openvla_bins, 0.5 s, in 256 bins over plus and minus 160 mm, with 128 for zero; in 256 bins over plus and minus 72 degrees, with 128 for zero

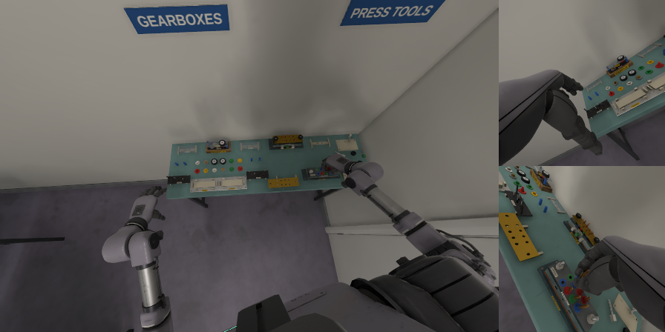R 387 17 861, -1 33 94, -54 -80 27, 3, tips 15 38 124, 21 56 125, 5 55 125, -12 43 56, -28 40 51. L -354 154 693, 1 14 99, 10 98 -14, 96, tips 15 12 123, 26 -105 124, 5 -106 125, -16 -106 122, -40 -102 103. Base. Camera 933, 0 -36 -93

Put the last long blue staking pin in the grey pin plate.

121 139 154 128 128 127 0 128 128 128 128 128 128 128 128 128 128 128 128 128 128 128 128 128 128 128 128 128 255 128 128 128 128 128 128 128 128 128 128 128 128 128 128 128 128 128 128
